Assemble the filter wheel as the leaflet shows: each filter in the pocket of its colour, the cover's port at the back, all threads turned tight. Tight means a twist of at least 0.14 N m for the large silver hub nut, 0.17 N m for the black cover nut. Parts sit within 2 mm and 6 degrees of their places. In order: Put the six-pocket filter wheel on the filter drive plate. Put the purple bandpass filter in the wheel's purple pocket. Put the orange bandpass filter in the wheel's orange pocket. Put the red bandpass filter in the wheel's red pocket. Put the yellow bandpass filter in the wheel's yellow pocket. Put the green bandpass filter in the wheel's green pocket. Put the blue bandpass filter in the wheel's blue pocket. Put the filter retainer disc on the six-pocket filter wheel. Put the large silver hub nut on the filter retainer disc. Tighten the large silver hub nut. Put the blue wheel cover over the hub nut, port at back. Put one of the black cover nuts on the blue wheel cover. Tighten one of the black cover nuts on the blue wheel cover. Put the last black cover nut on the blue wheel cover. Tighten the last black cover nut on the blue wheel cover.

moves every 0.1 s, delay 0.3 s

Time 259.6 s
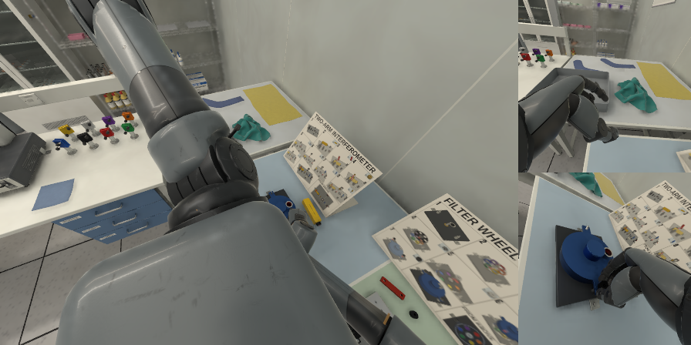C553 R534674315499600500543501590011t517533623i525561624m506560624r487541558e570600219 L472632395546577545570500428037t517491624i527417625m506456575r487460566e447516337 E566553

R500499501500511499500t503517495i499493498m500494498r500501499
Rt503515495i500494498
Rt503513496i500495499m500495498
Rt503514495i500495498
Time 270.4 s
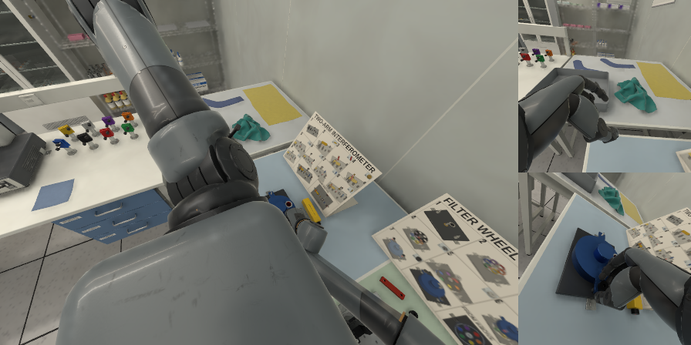C553 R533674315501600500472500596025t517526623i525567625m506567624r487540564e580586223 L472633395546577545570500428037t517491624i527417625m506456575r487460566e446516337 E566553

R503499499500484501500
hold
R501499499
hold
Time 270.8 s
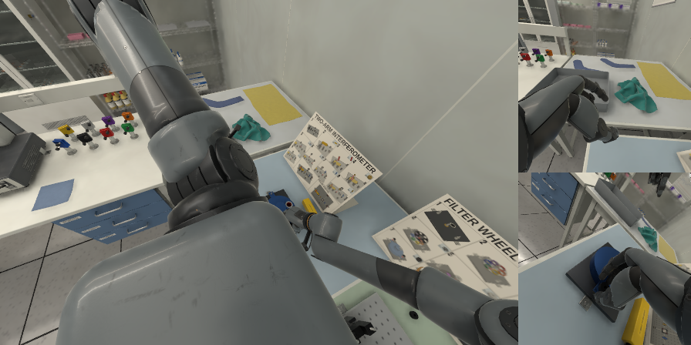C553 R534674315500600500435500576025t517526623i525568625m506568624r487540566e578564239 L472633395546577545570500428037t517491624i527417625m506456575r487460566e447516336 E566553

hold
hold
hold
hold
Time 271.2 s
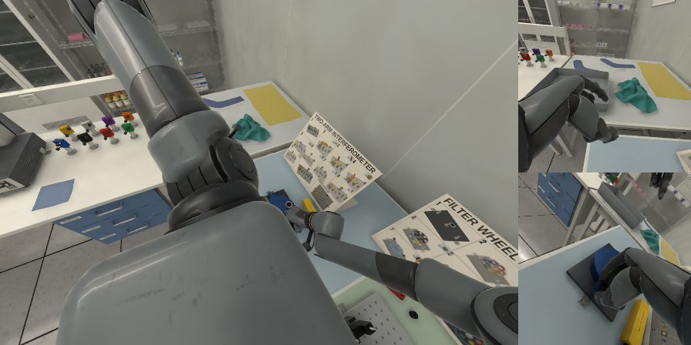C553 R534674315500600500435500576025t517526623i525568625m506568624r487540566e577563241 L472633395546577545570500428037t517491624i527417625m506456575r487460566e446516337 E566553

hold
hold
R500500500500502500500t500502500i500498500m500498500
R500500500500503500500t500504500i500495500m500495500
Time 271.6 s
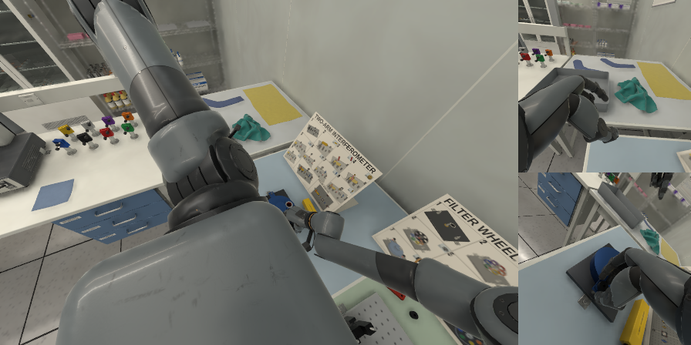C553 R534674315500600500435500576025t517526623i525568625m506568624r487540566e577563240 L472633395546577545570500428037t517491624i527417625m506456575r487460566e447516337 E566553

R501500500500503500500t500504500e504506495
R501499500500503500500t500504500i500495500m500495500e502504498
R500500499500504500500t500504500i500496500m500496500e502504497
R500500499500504500500t500503499i500498499m500499499
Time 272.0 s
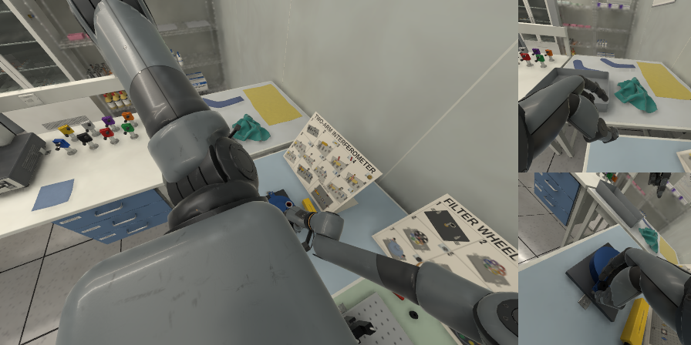C553 R535674315500600500438500578018t517529623i525564625m506564624r487540566e578565239 L472633395546577545570500428037t517491624i527417625m506456575r487460566e446516337 E566553

R500500499500503500500t501511497i500494498m500496498r500500498
R500500500500506500500t502518494i499491496m500492496r500500497
R499500500500523500500
R499500500500540500500t503518494i499490497m500492497r500500497e508554459
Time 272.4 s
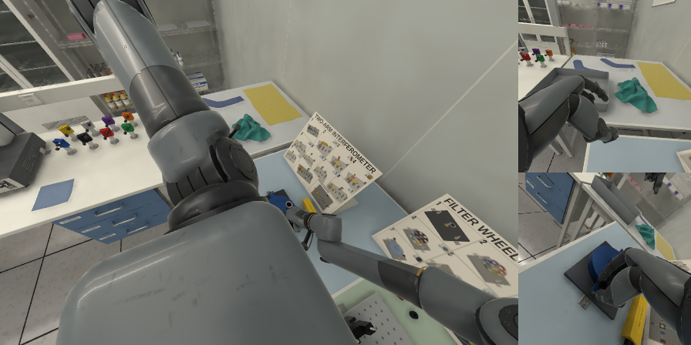C553 R534674315500600500442500581015t516531623i525563625m506562624r487540566e579566237 L472633395546577545570500428037t517491624i527417625m506456575r487460566e446516337 E566553

R500499500500549500500t503519494r500500497
R500500501500551500500t504521493i499489497m500492497e480552475
R500500501500552499500t503521492i499488496m500491496r500500497
R500500502500552499500t503520493e463534500
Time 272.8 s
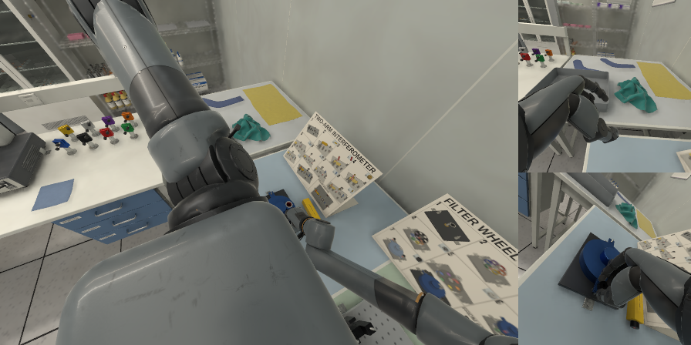C553 R534674315500600500489500599012t516532623i525562624m506560624r487540562e581585224 L472632395546577545570500428037t517491624i527417625m506456575r487460566e446516337 E566553

R500500502499551499500t502518494i499489497m500492497r500501497
R500499501499548499500t502517494i499490497m500493497
R500499501500530499500i499491497m500494497r500501498
Rt502515495i499492497m500495498r500501499
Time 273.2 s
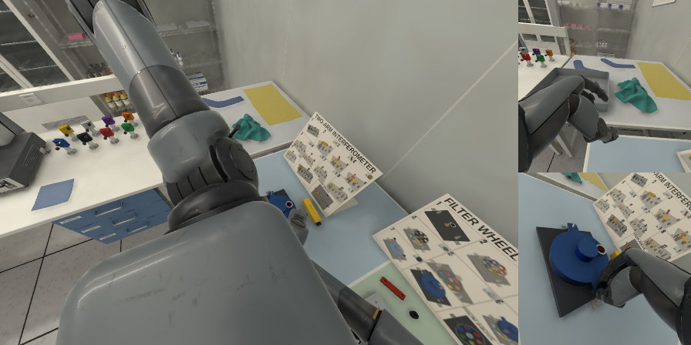C553 R534673316499600500562501578012t517532623i525561624m506560624r487541559e566600222 L472632395546577545570500428037t517491624i527417625m506456575r487460566e447515337 E566553

Rt502514496i499493498r500501499
R500500500500500500500m500496498r500501499
Rt502513496e502496503
Re506492506
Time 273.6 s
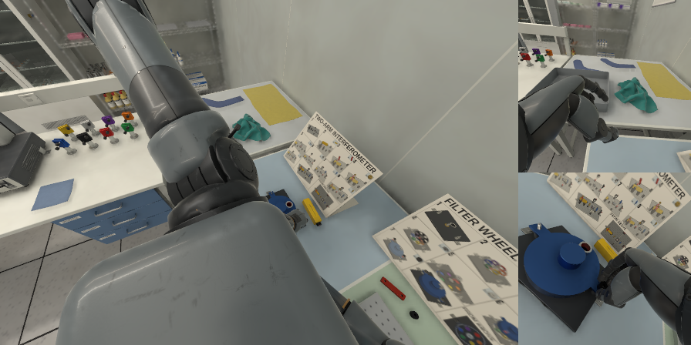C553 R534673316500600500580500559012t516532623i525561624m506560624r487542557e558603224 L472632395546577545570500428037t517491624i527417625m506456575r487460566e447515336 E566553

Re508489508
Rt502511497i500494498m500496499e508489509
R501499500500501500500t501505499i500498499m500498499
R501499500500503500500t500499500i500501500m500501500
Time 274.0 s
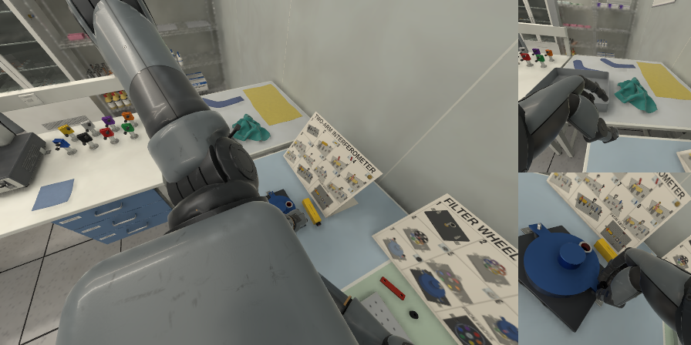C553 R534674316500600500581500559013t516532623i525561625m506560624r486543556e560601226 L472633395546577545570500428037t517491624i527417625m506456575r487460566e447516337 E566553

R500500500t500499500i500501500
R500500500t500499500i500502500m500502500
R500500500500499500500t500499500i500502500m500503500
R500500500500496500500t500497500i500504500m500504500
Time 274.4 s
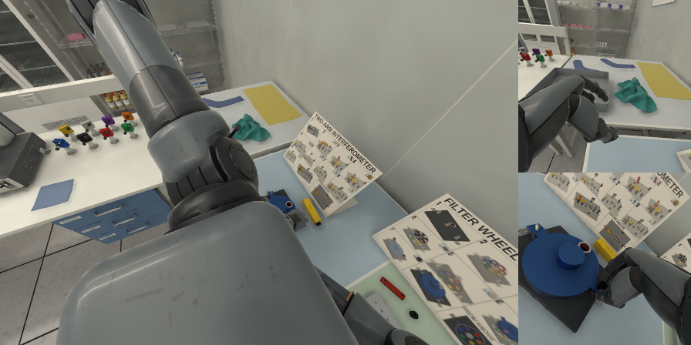C553 R534673316500600500582500557016t516529624i525563625m506561624r486543556e560599228 L472632395546577545570500428037t517491624i527417625m506456575r487460566e446516336 E566553

R500500500500479500500t500496499e522489496
R500500499500457500500t500498500i500503500m500502500r500499502
R501500498500446501500m500502500r500499505e545471491
R501500498500443501500r500498506
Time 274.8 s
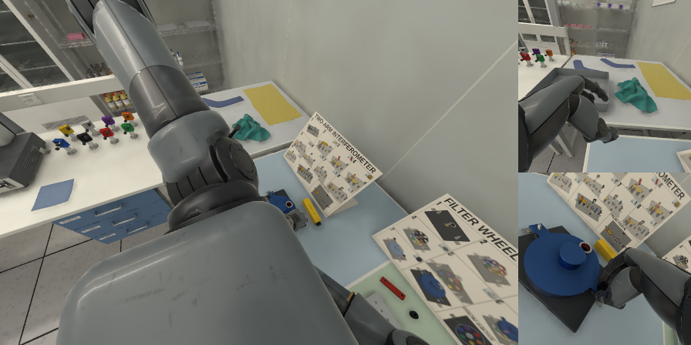C553 R534673316500600500573500568022t516527623i525566625m506565624r486543556e564597227 L472633395546577545570500428037t517491624i527417625m506456575r487460566e447516336 E566553

R501499499501443501500r500498506e530459506
R500499499501443501500t501500500m500501501r500499505
R500500499500445501500r500500504
R500499500500448501500
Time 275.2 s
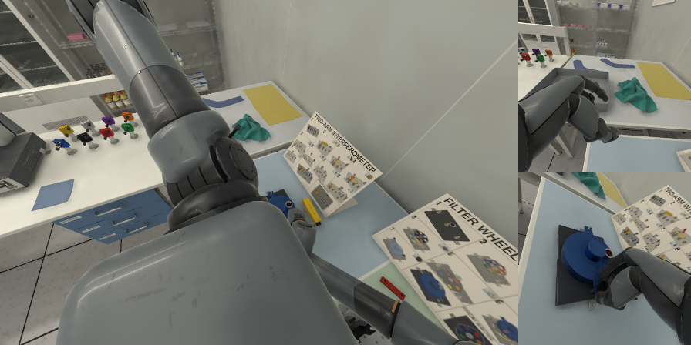C553 R534674315501600500499500600025t516526624i525568625m506567624r487540562e580583227 L472632395546577545570500428037t517491624i527417625m506456575r487460566e446516337 E566553

R502497501500466501500
R502498500500487501500
hold
R501499498
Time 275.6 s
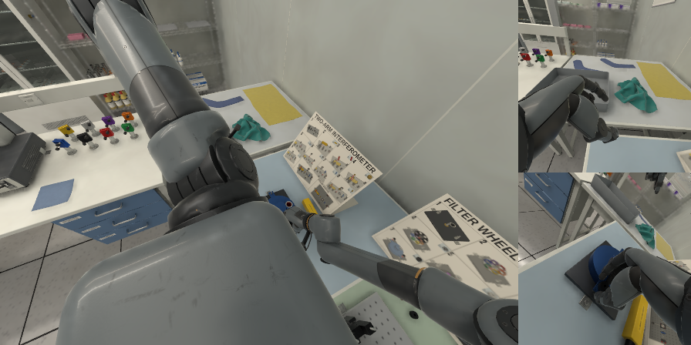C553 R534674315501600500435500576025t517526623i525568625m506568625r487540566e577564240 L472633395546577545570500428037t517491624i527417625m506456575r487460566e446516336 E566553

Rt500501500i500498500m500498500
R500500500500501500500t500505500i500495500m500494500
R499501501500502500500
R500501500500503500500t500504500i499495500m500494500
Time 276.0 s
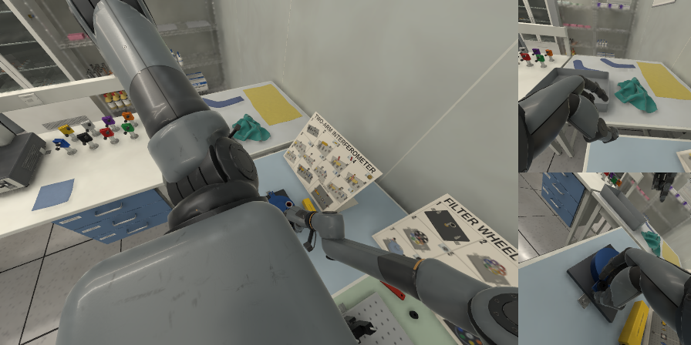C553 R535673315500600500433500574025t517526623i525567625m506567625r487540566e577563241 L472632395546577545570500428037t517491624i527417625m506456575r487460566e446516337 E566553

R500500500500504500500t500504500i500496500
R500499499500504500500t500507498i500496499m500496498
R501500499500503500500t502517495i499492497m500493496r500500497
R501500500500503500500t502519493i499491496m500491495
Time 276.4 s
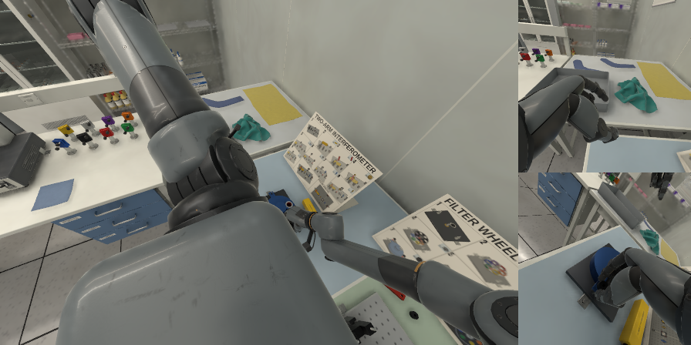C553 R535674315500600500436500577015t517530624i525562625m506562625r487540566e578564239 L472633395546577545570500428037t517491624i527417625m506456575r487460566e447516336 E566553

R500500500500505500500t502515495i499492497m500492496r500500497
R499500501500520500500t502516495i499491497m500491496r500500497
R499499501500538500500t502517494i499490497m500490496r500500497e512543465
R500499500499548500500t502519494m500492497
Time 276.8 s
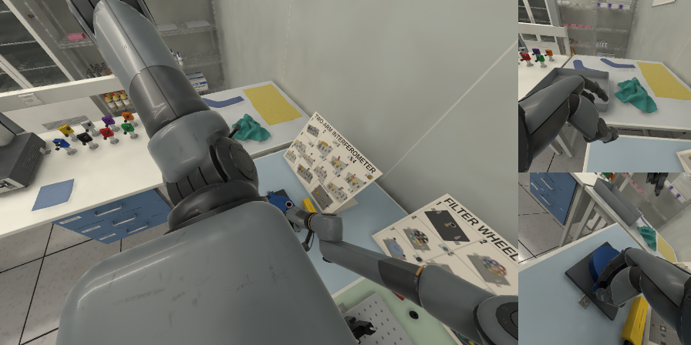C553 R535674315500600500441500581012t517533623i525562624m506561624r487540563e579566237 L472633395546577545570500428037t517491624i527417625m506456575r487460566e446516337 E566553

R500499501500551500500t502518494r500500497
R500499501500551499500e476545484
R500499502500551499500t502516495i499491497r500501497e461548488
R501499502500551499500t502515495m500492497e448549491
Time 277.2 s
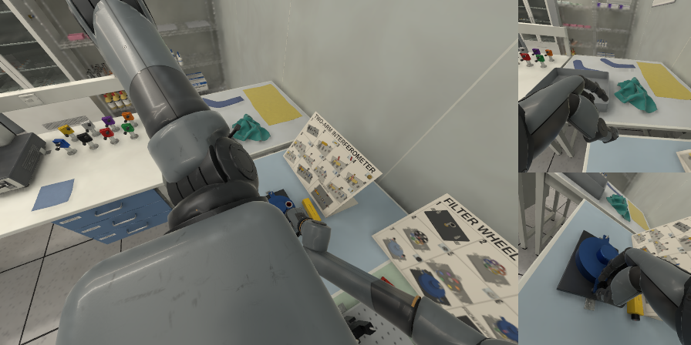C553 R534674315499600500502500600012t517532623i525561624m506560624r487541560e579586224 L472632395546577545570500428037t517491624i527417625m506456575r487460566e446516337 E566553

R501499501500550499500t502515495i499493498m500494497
R501499500500535499500t502514496i500494498m500494498r500501499
R501499500500514499500
Rt502513496m500494498r500501499
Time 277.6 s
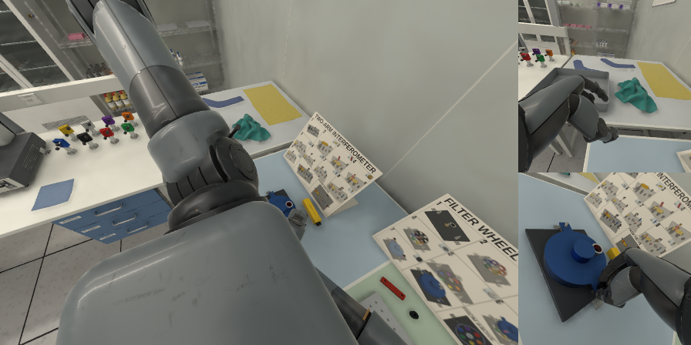C553 R534673316499600500570501571012t517532623i525561624m506560624r487541557e561604221 L472632395546577545570500428037t517491624i527417625m506456575r487460566e446515337 E566553

hold
Rt502512497i500495499m500495498
Rm500496498e504495504
Re509490508
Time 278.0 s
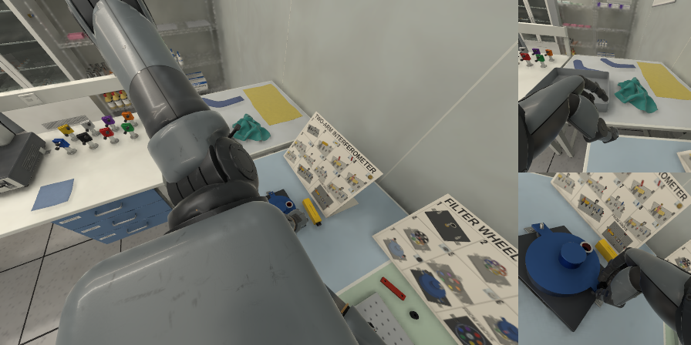C553 R534673315500600500579500562012t517531623i525561624m506560624r486543556e556605222 L472632395546577545570500428037t517491624i527417625m506456575r487460566e446515336 E566553

Rt500511497e511488510
R500500500500500500500t500505498i500498499m500498499
R501500500500502500500t501500500i500501500m500499500
Rt500499500m500501500
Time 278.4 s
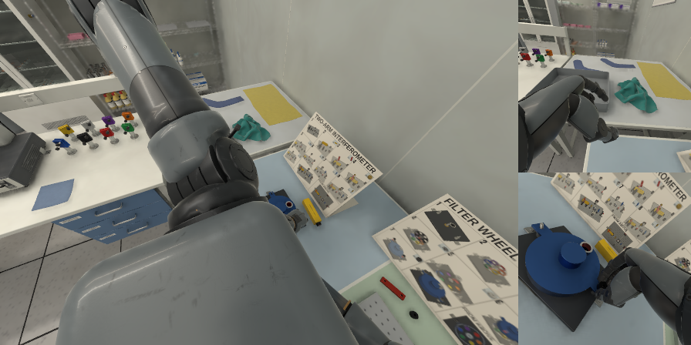C553 R534674315500600500579500562013t517531624i525561625m506560624r486543556e560602224 L472633395546577545570500428037t517491624i527417625m506456575r487460566e447516337 E566553

Rt500499500i500502500m500502500
Rt500499500i500502500m500503500
R500500500500498500500t500497500i500504500m500504500
R500500500500484501500t500496500i500505500m500506500r500499504e508504488
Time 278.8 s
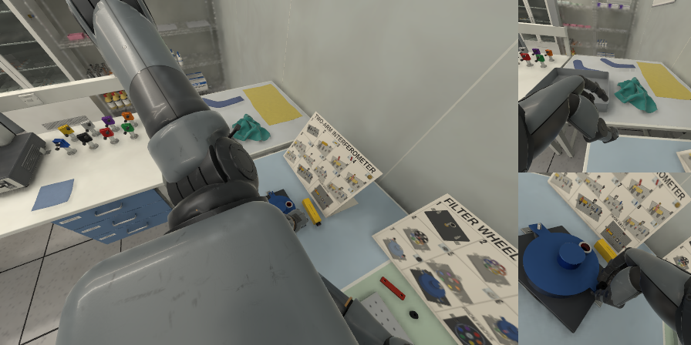C553 R535673316500600500580500560016t518529624i525563625m506561625r486543556e559602225 L472633395546577545570500428037t517491624i527417625m506456575r487460566e447516337 E566553

R500500499500464501500t499497500r500497506e519506475
R500500498500452500500t499499500i500502500r500497507
R500499498501448500500r500499506
R500499499501448501500t500501500r500500504
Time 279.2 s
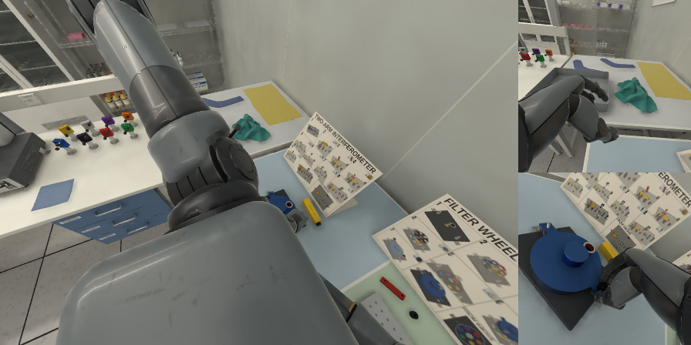C553 R534674315500600499561501579025t517525624i525567625m506567625r487541559e563603219 L472633395546577545570500428037t517491624i527417625m506456575r487460566e447516336 E566553

R500500500501448501500r500501503e536456514
R500500500501451501500
R501499499500457501500
R500499499500464501500
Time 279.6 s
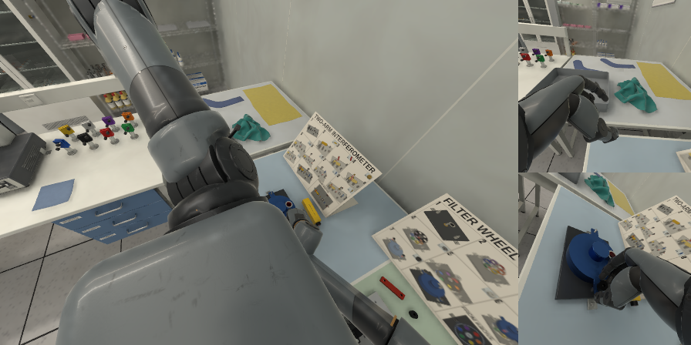C553 R534674315501600500488500599026t517526624i525568625m506568625r487540566e579591220 L472632395546577545570500428037t517491624i527417625m506456575r487460566e446516337 E566553

R502498500500479501500
hold
hold
hold
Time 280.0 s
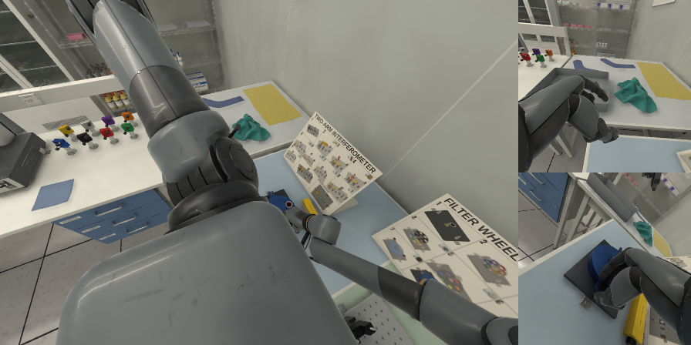C553 R534674315500600500441500581025t517526624i525568625m506568625r487541566e581568235 L472633395546577545570500428037t517491624i527417625m506456575r487460566e446516336 E566553

hold
hold
hold
hold
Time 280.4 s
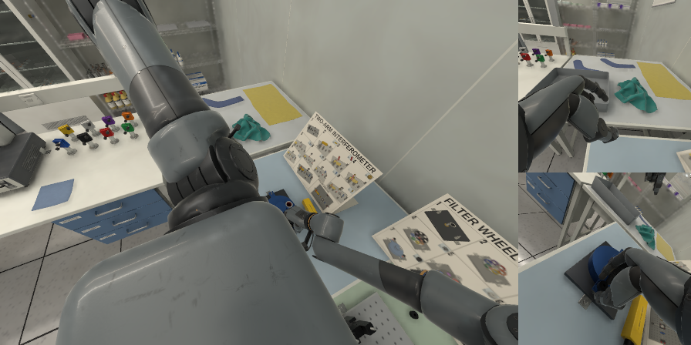C553 R535673315500600500441500581025t517526624i525568625m506568625r487541566e580567236 L472632395546577545570500428037t517491624i527417625m506456575r487460566e446516337 E566553

Rt500501500i500499500m500499500e498497503
R500500499500501500500t500506500i500495500m500495500
R500501500500503500500
R500501500500504500500t500505500i500495500m500495500
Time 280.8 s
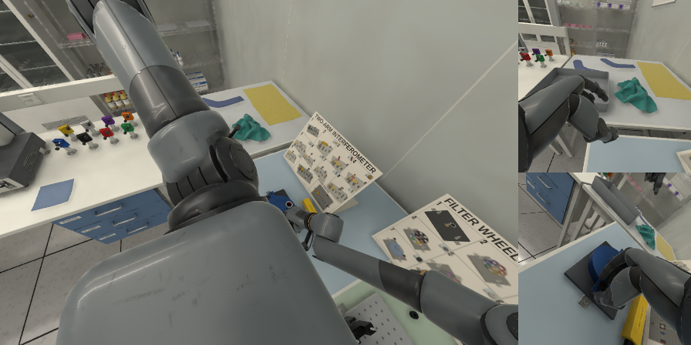C553 R535674315500600500441500581025t517526624i525568625m506567625r487541566e580567236 L472633395546577545570500428037t517491624i527417625m506456575r487460566e446516337 E566553

R500500500500503500500t500503499i500498499m500499499
R500500499500503500500t501510497i500495498m500496498r500500498e504510491
R500500500500504500500t502516495i499492498m500493497r500500497e504513489
R500499500500504500500t502516495i499492498
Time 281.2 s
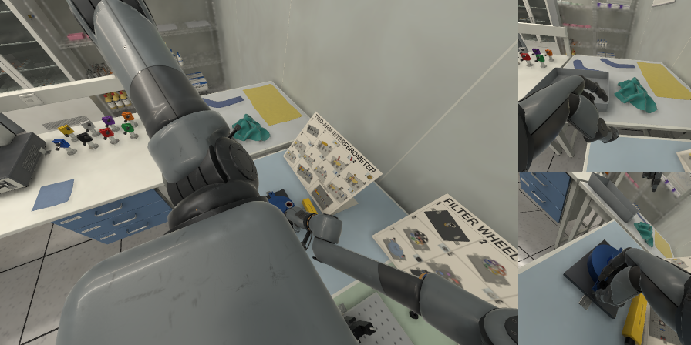C553 R534674315500600500444500583016t517531624i525563625m506563625r487541566e581569235 L472633395546577545570500428037t517491624i527417625m506456575r487460566e446516337 E566553

R499499500500506500500t502517494i499491497m500493497r500500497
R498500500500520500500t502518494i499491497m500492497r500500497
R499500501500535500500
R500499501500543500500t503520493r500500497e479556465
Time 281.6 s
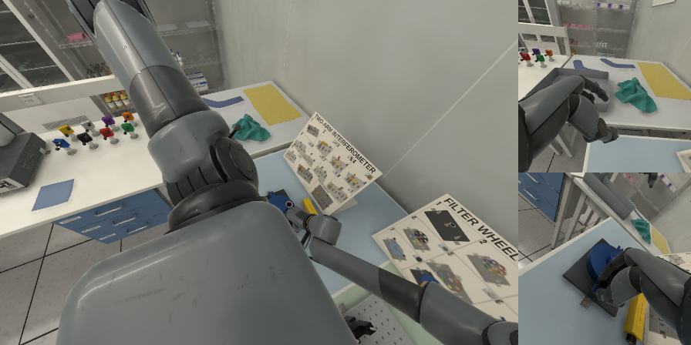C553 R534674315500600500451500587012t517533623i525562624m506561624r487541563e582575230 L472633395546577545570500428037t517491624i527417625m506456575r487460566e446516337 E566553

R500499501500546500500i499491497m500492497
R500499502500547499500t503519494r500501497e464537489
R500499502500547499500t503517494i499491497m500492497
R501500502500547499500t502517494m500493497r500501498e460520509
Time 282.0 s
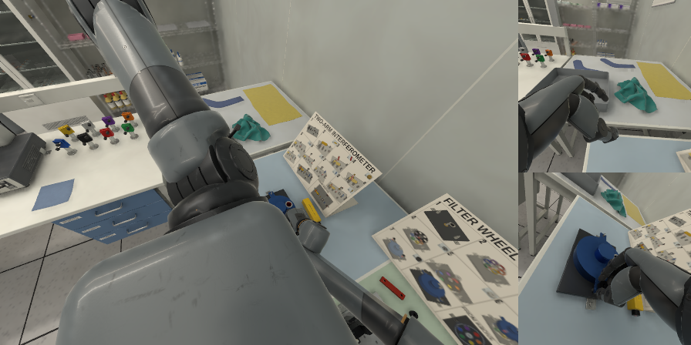C553 R534674315499600499508501600012t517533623i525562624m506561624r487541560e574598216 L472632395546577545570500428037t517491624i527417625m506456575r487460566e446516337 E566553

R501499501500544499500t502516495i499493498m500494498r500501498e465508519
R501499501500529499500t502516495m500495498
Rt502515495r500501499
Rt502514495i500494498m500495498e501498504
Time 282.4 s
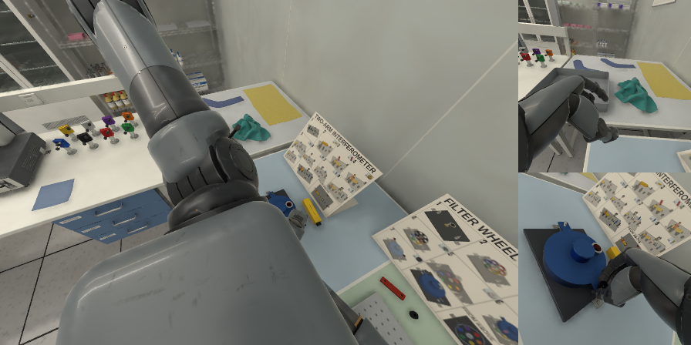C553 R534674315499600500569501572012t517532623i525562624m506560624r487542557e559607219 L472633395546577545570500428037t517491624i527417625m506456575r487460566e447516337 E566553

R501499500500500500500m500496498
Rt501514496
Rt501512497i500495499
R500499501500501499500t500504499i500498500m500499500
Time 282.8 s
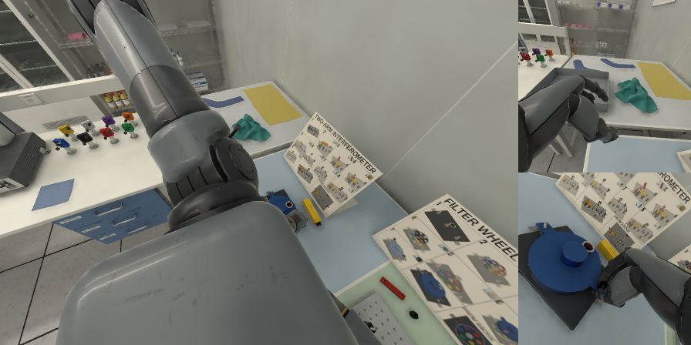C553 R534674315500600500576500565012t517532623i525562624m506560624r486543556e556606220 L472633395546577545570500428037t517491624i527417625m506456575r487460566e446516337 E566553

R501499501500502500500t500499500i500501500m500501500e501496505
Rt500499500m500501500e503496504
R500500500500500500500t500499500i500502500m500502500
R500500500500499500500t500499500i500503500m500503500
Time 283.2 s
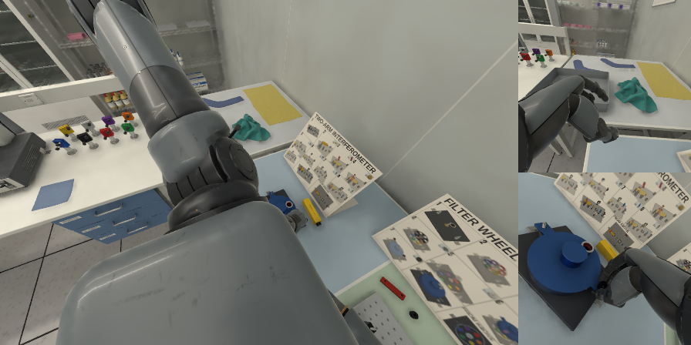C553 R534674316500600500577500563014t517531624i525562625m506561624r486543556e556606221 L472633395546577545570500428037t517491624i527417625m506456575r487460566e447516337 E566553

R500500500500495500500t500497499i500504500m500504500
R500500500500478500500i500502500
R500500499500459500500i500501500
R501500498500449500500t500499500i500501500m500502500r500498504
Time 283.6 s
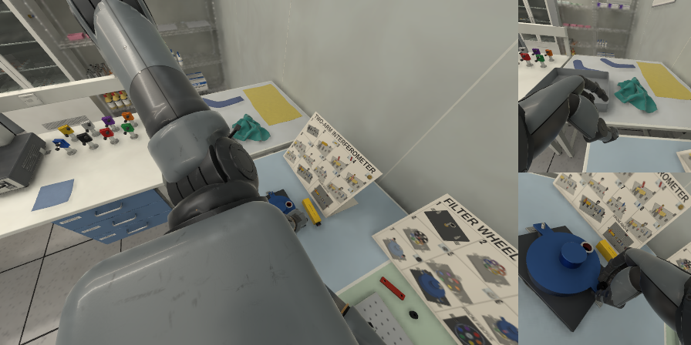C553 R534674316500600500576500565020t517528624i525565624m506564624r486543556e557605221 L472633395546577545570500428037t517491624i527417625m506456575r487460566e446516337 E566553

R501499498501447501500r500499505
R500499498501447501500r500499505e539460508
R499499499500447501500i500501500r500499506
R499499499500452501500r500499505
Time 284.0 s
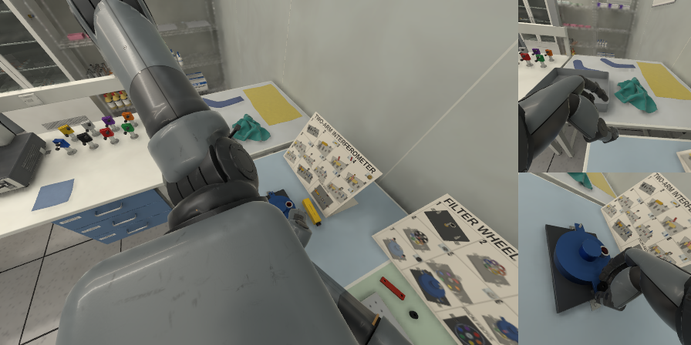C553 R534674315501600500517500599024t517526623i525567624m506567624r487541559e573597218 L472633395546577545570500428037t517491624i527417625m506456575r487460566e446516337 E566553

R499499499500459502500r500499504
R501499500500471502500r500500502
R504499501500487500500
R501499500500497500500r500500501
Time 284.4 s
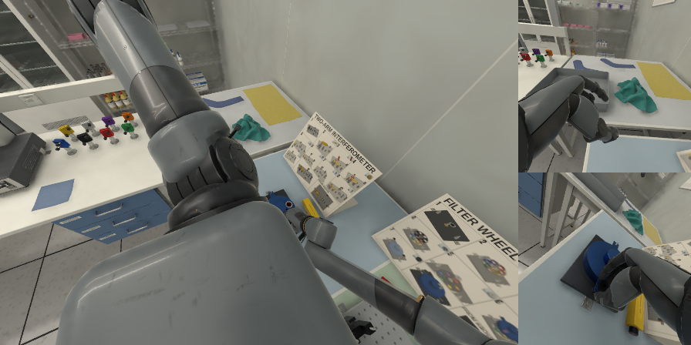C553 R533674314500600500448500585025t517526623i525567624m506567624r487540565e581573232 L472633395546577545570500428037t517491624i527417625m506456575r487460566e446516337 E566553

R500499498
hold
Rt500504500i500496500m500496500
R500500500500502500500
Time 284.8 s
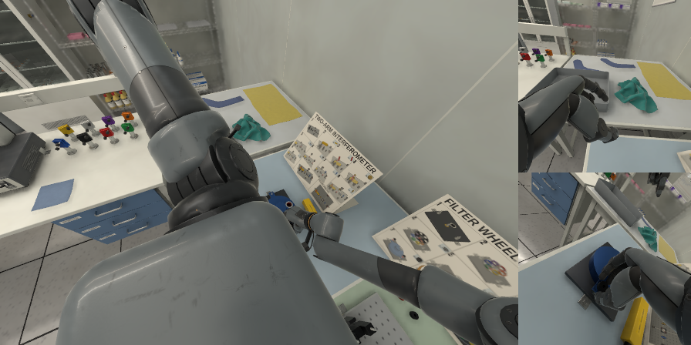C553 R535674315500600500438500579025t517526623i525568624m506567624r487540567e579566238 L472633395546577545570500428037t517491624i527417625m506456575r487460566e447516337 E566553

R500500500500503500500i500496500m500496500e506511490
R500500499500504500500t500503500i500496500m500496500e506513489
R500500499500504500500t500503500i500496500e504511491
R501500499500503500500m500501500e503510492
